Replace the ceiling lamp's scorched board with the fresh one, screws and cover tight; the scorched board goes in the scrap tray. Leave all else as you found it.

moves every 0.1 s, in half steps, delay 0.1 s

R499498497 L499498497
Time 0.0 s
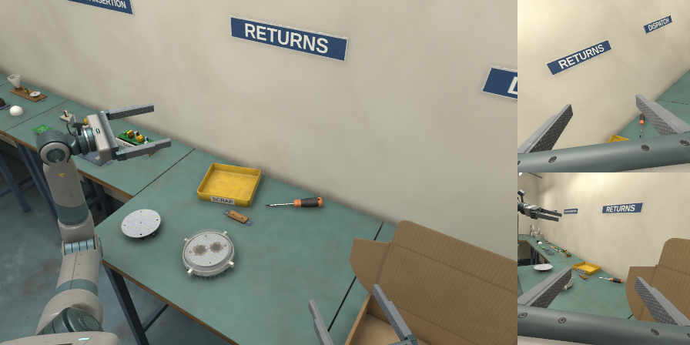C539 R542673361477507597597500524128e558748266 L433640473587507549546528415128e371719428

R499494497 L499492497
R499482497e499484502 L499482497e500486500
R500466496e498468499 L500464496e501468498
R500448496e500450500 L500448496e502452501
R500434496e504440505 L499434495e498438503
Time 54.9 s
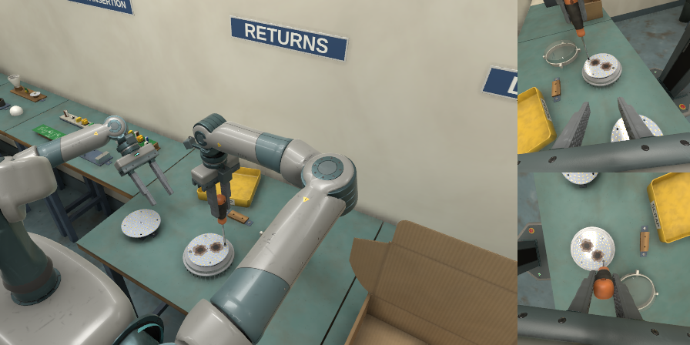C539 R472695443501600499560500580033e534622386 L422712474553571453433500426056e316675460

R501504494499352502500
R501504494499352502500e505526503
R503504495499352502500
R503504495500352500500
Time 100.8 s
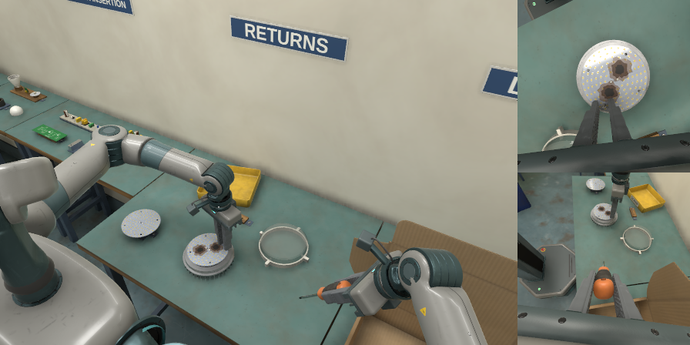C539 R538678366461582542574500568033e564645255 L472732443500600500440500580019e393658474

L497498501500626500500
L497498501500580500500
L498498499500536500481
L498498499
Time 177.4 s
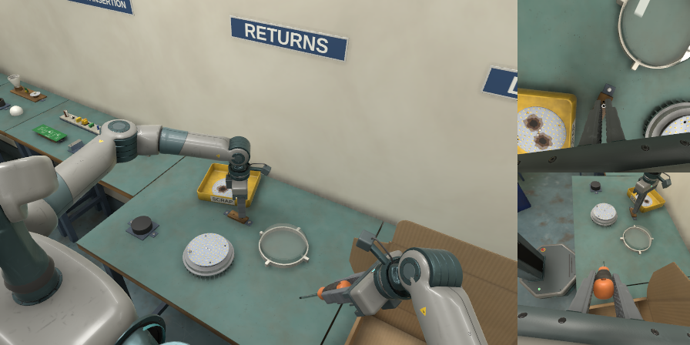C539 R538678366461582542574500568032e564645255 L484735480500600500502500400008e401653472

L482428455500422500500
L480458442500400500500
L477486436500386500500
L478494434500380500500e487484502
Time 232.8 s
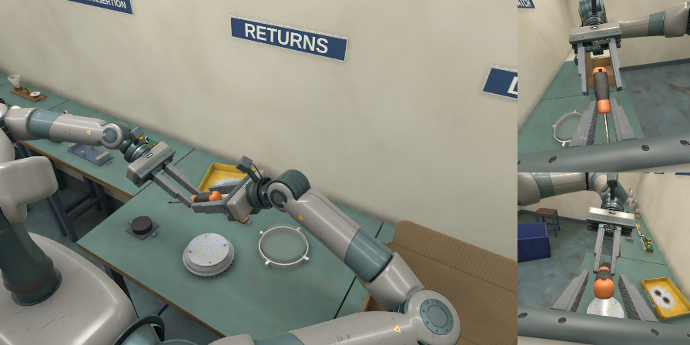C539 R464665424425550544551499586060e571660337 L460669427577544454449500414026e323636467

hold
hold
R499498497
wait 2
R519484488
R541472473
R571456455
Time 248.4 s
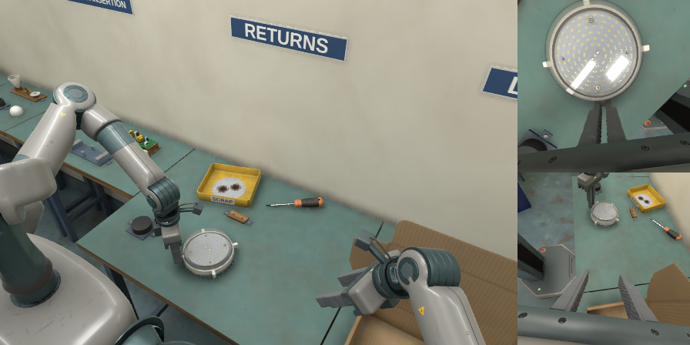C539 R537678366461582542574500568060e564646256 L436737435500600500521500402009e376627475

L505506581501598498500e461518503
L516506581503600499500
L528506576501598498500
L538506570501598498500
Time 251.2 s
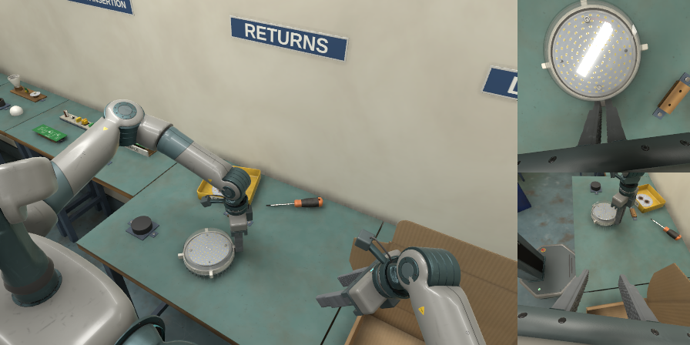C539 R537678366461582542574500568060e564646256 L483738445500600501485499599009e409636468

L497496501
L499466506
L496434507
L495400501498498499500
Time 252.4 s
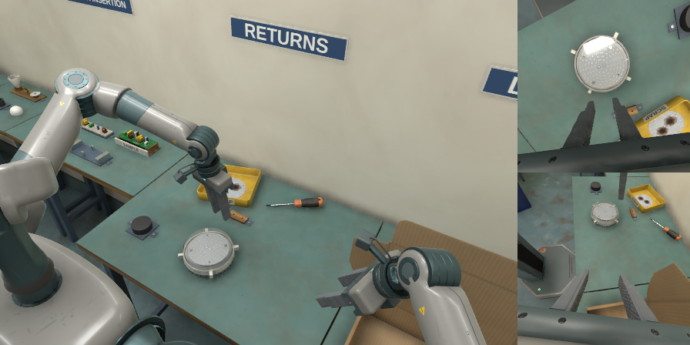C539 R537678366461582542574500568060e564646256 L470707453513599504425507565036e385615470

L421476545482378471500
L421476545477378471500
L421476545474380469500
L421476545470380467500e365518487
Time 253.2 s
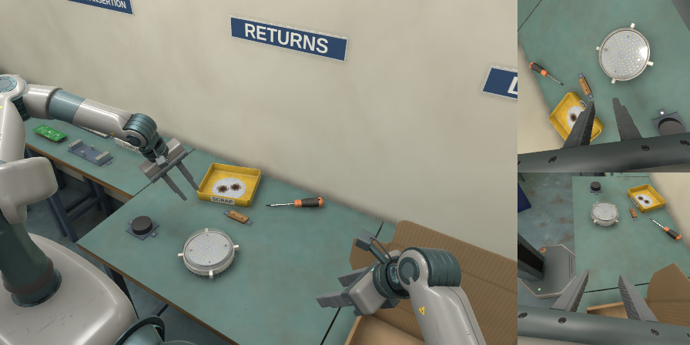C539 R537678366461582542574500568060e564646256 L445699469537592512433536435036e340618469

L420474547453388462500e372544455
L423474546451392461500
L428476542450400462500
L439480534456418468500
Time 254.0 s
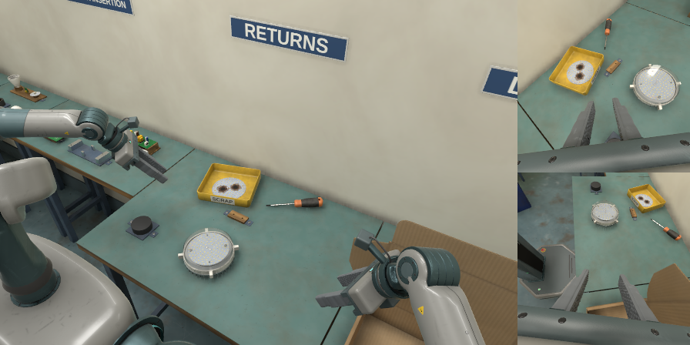C539 R537678366461582542574500568060e564647256 L425693481555582517529500404036e305632455

hold
hold
hold
hold
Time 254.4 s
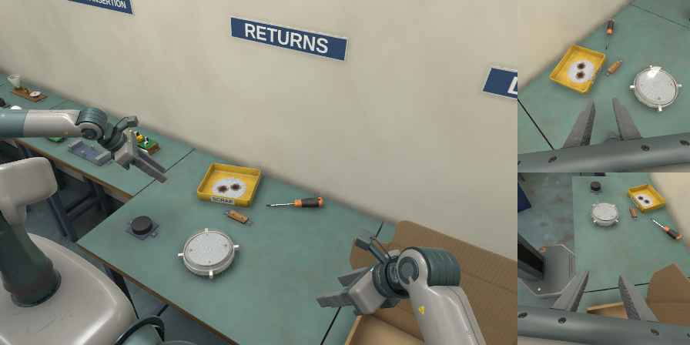C539 R537678366461582542574500568060e564647256 L424693481555582517530500405036e304633455

hold
hold
hold
hold
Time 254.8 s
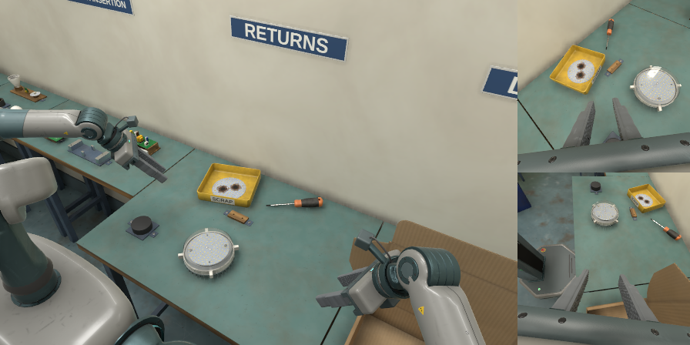C539 R537678366461582542574500568060e564647256 L424693481555582517530500405036e304633455

done
